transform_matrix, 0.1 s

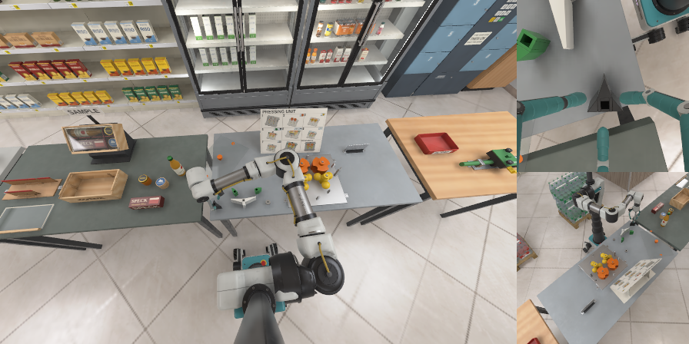R 417 198 89, -1 -1 -100, -63 78 0, 48, tips 0 -30 200, 26 15 199, -26 15 199. Base. Camera 69 -9 1011, 48 -6 -87, -12 -99 0
matrix: -0.778 -0.628 -0.005 0.417 -0.628 0.778 -0.009 0.198 0.009 -0.004 -1.000 0.089; gripper: 0.048; thumb: 0.000 -0.030 0.200; index: 0.026 0.015 0.199; middle: -0.026 0.015 0.199
base: 0.000 0.000 0.000

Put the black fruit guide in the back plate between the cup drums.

matrix: -0.755 -0.656 0.004 0.415 -0.656 0.755 -0.002 0.204 -0.002 -0.004 -1.000 0.077; index: 0.027 0.015 0.199; middle: -0.026 0.016 0.199
